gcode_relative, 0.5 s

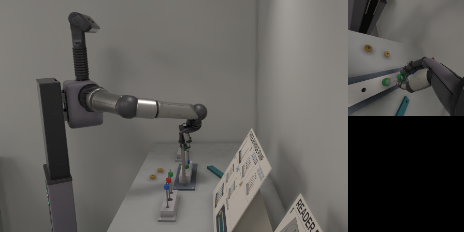R 411 -354 132, 0 0 -100, -8 100 0, 16, tips 12 24 104, 20 54 105, 5 53 105, -8 34 55. Base. Camera -221 -1710 604, 39 90 -21, 91 -40 -4

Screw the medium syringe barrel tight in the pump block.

G91 G1 X-1.2 Y-0.2 Z-0.6 A-0.3 B0.1 C-55.8 S0.0
M100 (thumb) 1.7 5.6 -1.4
M100 (index) -0.5 -2.3 -1.2
M100 (middle) 0.0 -2.1 -0.8
M100 (ring) 0.0 0.1 -2.9
